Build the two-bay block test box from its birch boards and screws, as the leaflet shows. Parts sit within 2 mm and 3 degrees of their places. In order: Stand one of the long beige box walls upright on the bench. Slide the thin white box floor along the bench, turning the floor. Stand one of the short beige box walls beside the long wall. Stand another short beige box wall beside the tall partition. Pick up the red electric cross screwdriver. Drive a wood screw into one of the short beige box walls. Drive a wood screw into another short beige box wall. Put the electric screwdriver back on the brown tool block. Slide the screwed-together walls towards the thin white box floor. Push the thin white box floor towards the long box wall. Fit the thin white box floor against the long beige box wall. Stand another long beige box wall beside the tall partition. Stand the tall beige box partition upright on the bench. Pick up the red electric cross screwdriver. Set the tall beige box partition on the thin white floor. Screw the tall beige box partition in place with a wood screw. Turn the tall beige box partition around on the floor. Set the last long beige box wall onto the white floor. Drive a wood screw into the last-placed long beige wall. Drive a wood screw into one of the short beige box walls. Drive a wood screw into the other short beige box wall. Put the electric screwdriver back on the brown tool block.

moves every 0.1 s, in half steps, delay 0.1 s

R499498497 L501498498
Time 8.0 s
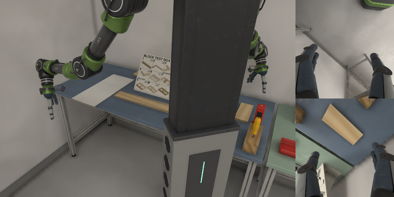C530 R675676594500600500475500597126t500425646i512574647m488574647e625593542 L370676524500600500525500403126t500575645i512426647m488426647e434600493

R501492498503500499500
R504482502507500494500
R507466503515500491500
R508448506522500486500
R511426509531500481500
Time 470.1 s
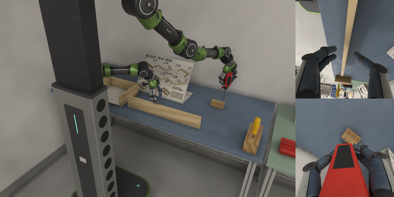C530 R632682614499600505404500474035t500474644i512526646m488526646e548600558 L516696584526594477549507587040t500529645i512472646m488472646e406632572

R496508498
R496506498
R496504498
R496504498
hold
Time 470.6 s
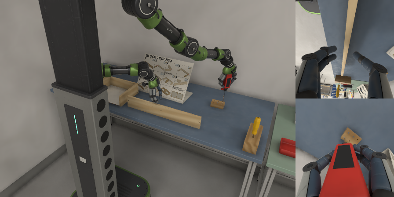C530 R632684614499600505404500473035t500474644i512526646m488526646e550598559 L516696584526594477549507587040t500529645i512472646m488472646e406632572

R495504498
R495506498
hold
hold
hold
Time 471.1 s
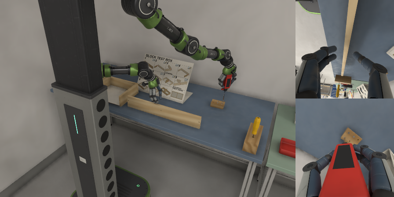C530 R632685614499600505404500473035t500474644i512526646m488526646e550597559 L516696584527594477549507587040t500529645i512472646m488472646e406632572

R495498498
R495496498
R495490498
R495482498
R496472498
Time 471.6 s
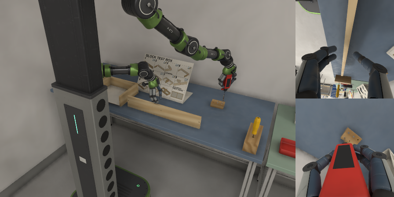C530 R632685614498600505404500473035t500474644i512526646m488526646e549599558 L516696584526594477549507587040t500529645i512472646m488472646e406632572

R496462498
R496452498
R496446498
R496432498
R498420499
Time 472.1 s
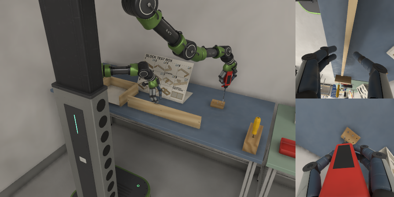C530 R632676614499600505404500473035t500474644i512526646m488526646e546603556 L516696584526594477549507587040t500529645i512472646m488472646e406632572

R496406498
R498392499
R496384498
R496382498
R496388498
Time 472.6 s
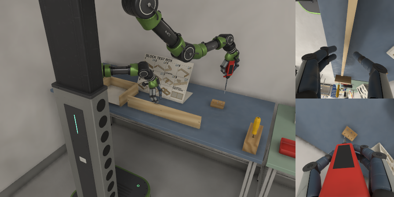C530 R632656614499600505404500474035t500474644i512526646m488526646e545604555 L516696584526594477549507587040t500529645i512472646m488472646e406632572

R496396498
R498414499
R498434499
R496460498
hold
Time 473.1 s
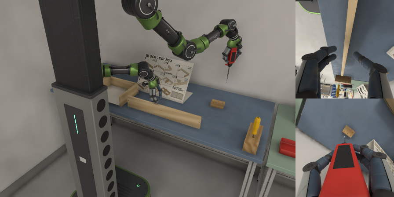C530 R632637614499600505404500473035t500474644i512526646m488526646e547602557 L516696584526594477549507587040t500529645i512472646m488472646e406632572

R496490500
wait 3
R496494498
hold
R495492498
R495492498
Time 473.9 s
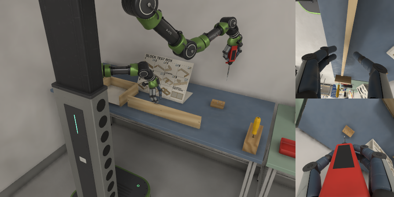C530 R632636614498600505404500473035t500474644i512526646m488526646e547602557 L516696584526594477549507587040t500529645i512472646m488472646e406632572

hold
hold
hold
L497508501
L497518501
L497530501
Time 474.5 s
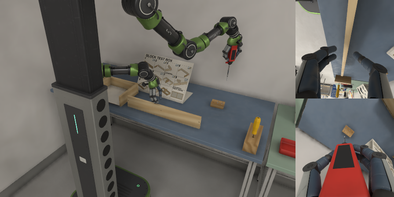C530 R632636614498600505404500473035t500474644i512526646m488526646e547602557 L516697584526594477549507587040t500529645i512472646m488472646e407632572

L497538501
L497548501
L496552500
L496552500
L497546501
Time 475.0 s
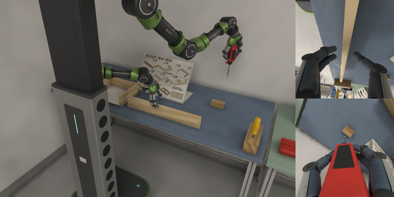C530 R632636614498600505404500473035t500474644i512526646m488526646e547602557 L516707584526594477549507587040t500529645i512472646m488472646e409632572

L498536499
L498526499
Rt500539481i500465483 L496514498
L496506498
hold
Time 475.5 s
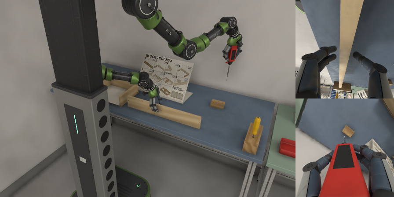C530 R632636614498600505404500473035t500474644i512526646m488526646e547602557 L516713585527594477549507587040t500529645i512472646m488472646e410631572

Lt500496500i500503500m500504500
Li500504500
Lt500496500m500504500
Lt500496500i500504500m500504500
Lt500496500i500504500m500504500
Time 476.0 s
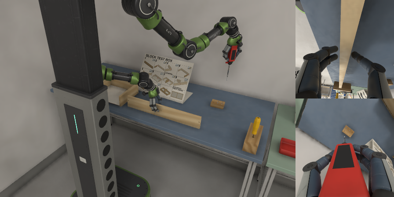C530 R632636614498600505404500473035t500474644i512526646m488526646e547602557 L516713585526594477549507587031t500524645i512476646m488477646e410631572

Lt500496500m500504500
Lt500496500i500504500m500504500
Lt500496500i500504500m500504500
Lt500496500m500504500
Lt500496500i500504500m500504500
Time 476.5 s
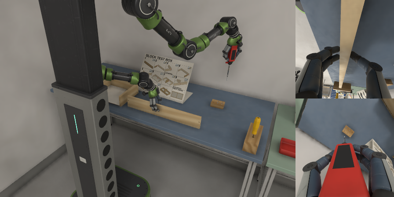C530 R632636614498600505404500473035t500474644i512526646m488526646e547602557 L516713585526594477549507587019t500518645i512482646m488482646e410631572

Lt500496500m500504500
Lt500496500i500504500m500504500
Lt500501500i500504500m500504500
Lm500499500
Li500501501m500499500
Lt500483493i500509496m500512495
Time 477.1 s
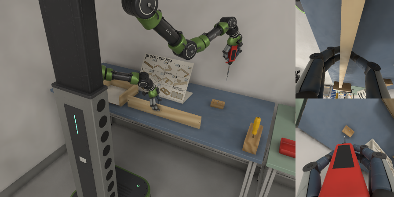C530 R632636614498600505404500473035t500474644i512526646m488526646e547602557 L516713584526594477549507587014t500517645i512486646m488485647e410631572

Lt500469483i500522489m500524488
Lt500462473i500530482m500532482
Lt500464475
Lm500532482
Lt500466477i500530483
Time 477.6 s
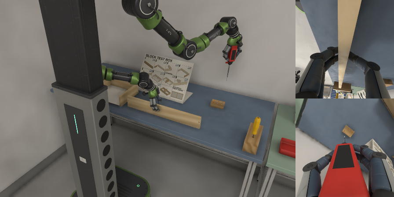C530 R632636614498600505404500473035t500474644i512526646m488526646e547602557 L516713584526594477549507587008t500512643i512487646m488486646e410631572

hold
hold
hold
hold
L497496501
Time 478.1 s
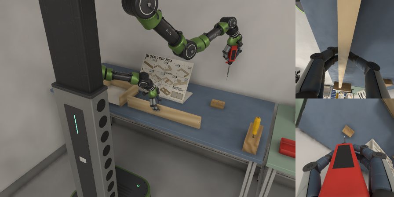C530 R632636614498600505404500473035t500474644i512526646m488526646e547602557 L516713584526594477549507587008t500512643i512487646m488487646e410631572

hold
hold
hold
L496486498
L496472498
R496494498 L495454496
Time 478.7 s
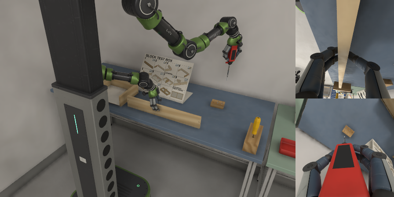C530 R632636614498600505404500473035t500474644i512526646m488526646e547602557 L515712585526594477549507587008t500512643i512487646m488487646e410631572

L493442490
L487428481
L480418471t500466478m500533481
L472414459
L470414449
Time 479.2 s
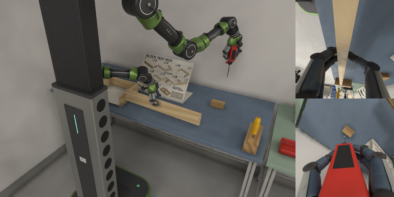C530 R632636614498600505404500473035t500474644i512526646m488526646e547602557 L513699581526594478549507587008t500512643i512487646m488487646e403632571

L468420448
L470428449
L475442458
L479454469
L487472481
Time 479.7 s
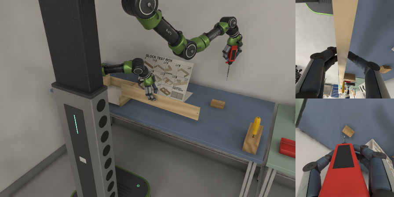C530 R632636613498600505404500473035t500474644i512526646m488526646e547602557 L508684571526594478549507587008t500512643i512487646m488487646e397633571

hold
hold
hold
hold
hold
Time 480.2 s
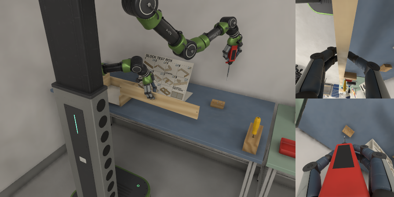C530 R632636614498600505404500473035t500474644i512526646m488526646e547602557 L507682569526594477549507587008t500512643i512487646m488487646e397633571

hold
hold
hold
hold
B499502500
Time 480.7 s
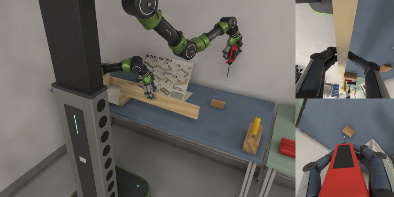C530 R632636614498600505404500473035t500474644i512526646m488526646e547602557 L507682570526594477549507587008t500512643i512487646m488487646e397633571

B496507500
Lt500467479i500531482m500534480 B491515500
B486523500
B481530500
B477537500
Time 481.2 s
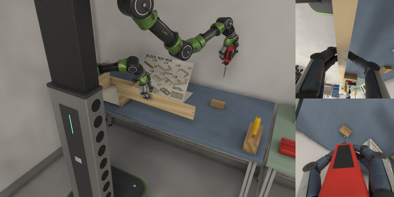C530 R622636613498600505404500473035t500474644i512526646m488526646e536602557 L496682569526594477549507587008t500512643i512487646m488487646e385633570

B473543499
B470548499
B468552500
B466555500
B464557499
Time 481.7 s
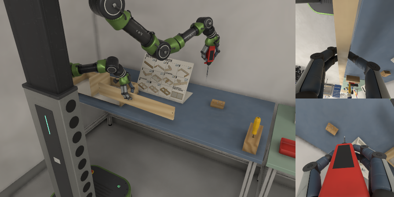C530 R590636612498600505404500474035t500474644i512526646m488526646e505602555 L465682568526594477549507587008t500512643i512487646m488487646e355633569

B463559499
B463559500
B464558500
B465556500
B467553500
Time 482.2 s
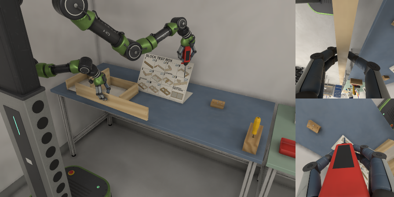C530 R553635610499600505403500474035t500474644i512526646m488526646e468602554 L427682566526594477550507587008t500512643i512487646m488487646e318633568

B469549500
B472544499
B476539499
B480532500
B484525500
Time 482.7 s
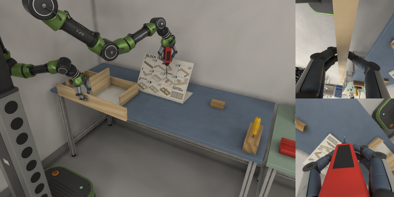C530 R526635608499600505403500474035t500474644i512526646m488526646e442601552 L400682565526594477550507586008t500512643i512487646m488487646e291633567

B489517500
B495510500
hold
hold
hold
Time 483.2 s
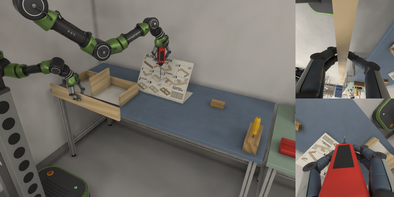C530 R520636609498600505403500474035t500474644i512526646m488526646e436601552 L395682565526594477550507586008t500512643i512487646m488487646e285633566

Lt500467480m500534479
R491490496500500500500
hold
R494494499
hold
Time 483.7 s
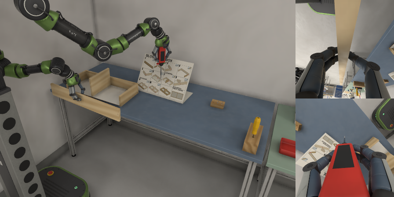C530 R520635608498600505403500474035t500474644i512526646m488526646e436601552 L395682565526594477550507586008t500512644i512488646m488487646e285633566

hold
hold
hold
hold
R487480485 L483498512
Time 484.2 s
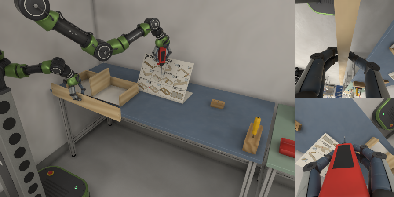C530 R521636608498600505403499474035t500474644i512526646m488526646e436601552 L395682565526594477550507586008t500512644i512488646m488487646e285633566

R479466473 L469500530
R467452452 L454504554
R455448440 L444510571499500497500
R436458432496498500500 L438516593
R420478433491494500500 L438520608499500497500
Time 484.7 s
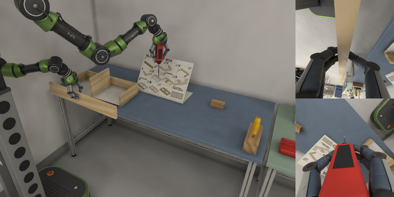C530 R514628599499600505404500474035t500474644i512526646m488526646e432608547 L387684577527594477550507586008t500512644i512488646m488487646e276633566

R404510446487492499500 L444524620499500497500
R394538463483488499500 L450526625
R386560486479486497500 L458530628499500497500
R382572504477484496500 L463532630499500497500
R379578516476482494500 L471532632499500497500
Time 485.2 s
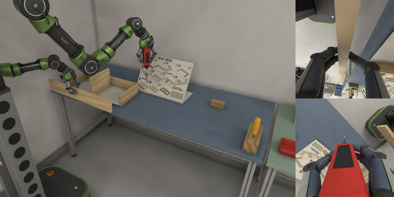C530 R492636592501600493406499466035t500474644i512526646m488526646e415620541 L377691604527593475550508586008t500512644i512488646m488487646e275632563

R379578520475480493500 L476532632499500497500
R379578520474478490500 L486534629499500497500
R377578519474476488500 L497534624499500497500
R376576517473474488500 L513530607499498497500
R374574516473472486500 L525526586499498497500
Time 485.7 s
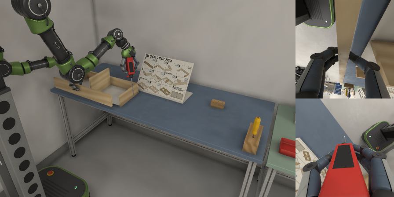C530 R466654596512596475413497451035t500474644i512526646m488526646e396628535 L375699631529592473551509586008t500512644i512488646m488487646e288632571

R374574511474472484500 L531518558m500534478
R373574509475470482500 L534512533501500498500
R373572504474466480500 L522504514
R370570501475462478500
R370570496476460476500
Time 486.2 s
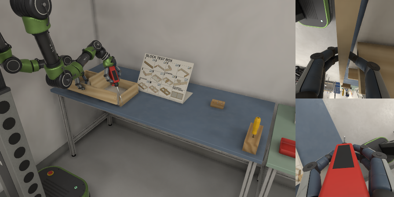C530 R440670598533586461427497432035t500474644i512526646m488526646e383632525 L381702639529592473550509586008t500512644i512488646m488487646e295631579

R369568494477458474500
R369566489475454473500
R366564486476450471500
R368564482477444468500
R368562478478440466500
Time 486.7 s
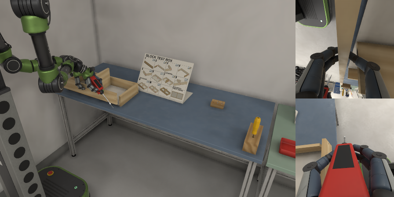C530 R412684596564568465455496411035t500474644i512526646m488526646e378633515 L381702639530592473550509586008t500512644i512488646m488487646e295631579

R370560472479438464500
R373556469479436464500
R379554467481432465500
R384552465481430465500
R393548465483430464500
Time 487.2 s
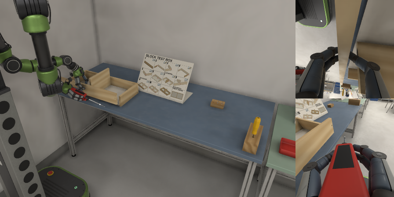C530 R385696591591542496501488401035t500474644i512526646m488526646e379633511 L380702639530592473550509586008t500512644i512488646m488487646e295631579

R400546464485430465500
R409544463487428466500
R416544462487428466500
R426542464489426466500
R435542469489426466500
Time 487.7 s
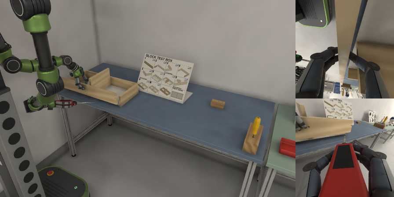C530 R365705584588518544547472417035t500474644i512525646m488526646e379633511 L380702639530592473550509586008t500512644i512488646m488487646e295631579

R453540479490428469500
R468540492490432469500
R489534510492440474500
R502528525492450479500
R514520533496466485500
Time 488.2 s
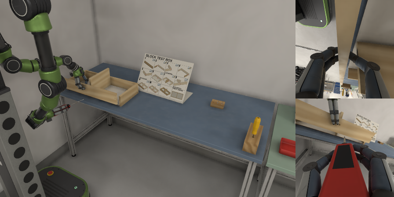C530 R358713585559505580573454449035t500474644i512525646m488526646e384633509 L381702639530592473550509586008t500512644i512488646m488487646e295631579

R517512534496478489500 Lt500467480i500530483m500535477
R513506524
hold
R501498503
hold
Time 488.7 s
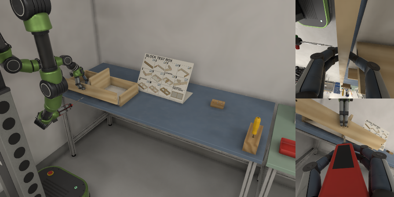C530 R361715589551504586575450457035t500474644i512525646m488526646e385632508 L381702639530592473550509586008t500512644i512488646m488488646e295631579

hold
hold
hold
hold
R501500498 L501496498
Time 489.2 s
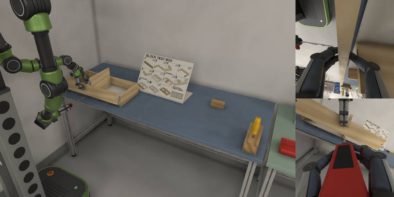C530 R361715589552504586575450457035t500474644i512525646m488526646e385632507 L381702639530592473550509586008t500512644i512488646m488488646e295631579

R501502498
hold
hold
hold
R501498503 L500502500
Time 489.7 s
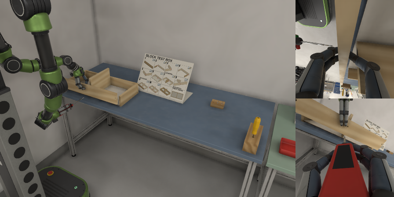C530 R361716589552504585575450457035t500474644i512525646m488526646e385632508 L381702639530592473550509586008t500512644i512488646m488488646e295631579

R504498506 L503510503
R506498511 L506518507501500498500
R509498515 L506524511
R510498518 L508530512502500496500
R511498518 L508530512
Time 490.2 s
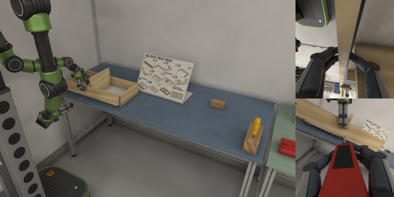C530 R363715592552504585575450457035t500474644i512525646m488526646e384632507 L382707641530592474551508586008t500512644i512488646m488488646e298630582

R509498515 L507528510
R506498511 L505522509501500498500
L503516508
R501498503 L500512504
L501508503
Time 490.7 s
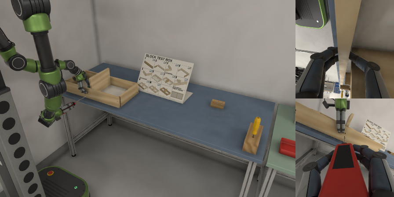C530 R364715595552504586575450457035t500474644i512525646m488526646e384632507 L383713643531592474551507586008t500512644i512488646m488488646e301629585

L499504502
L500500500
hold
hold
hold
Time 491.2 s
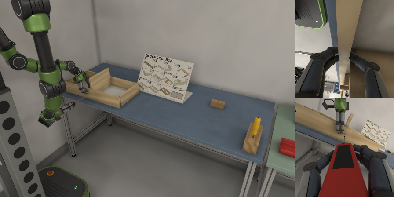C530 R364715595552504586575450457035t500474644i512525646m488526646e383632507 L384713644531592474551507586008t500512644i512488645m488488646e301629585

L498500499
L496500500
hold
L497500501
L497500503
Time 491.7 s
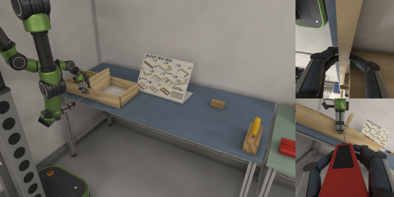C530 R364715595552504585575450457035t500474644i512525646m488526646e383632507 L383713644531592474551507586008t500513644i512488645m488488646e301629586

L498500504
L500500504
L502500505t500468481m500535476
L504500506
L504500506
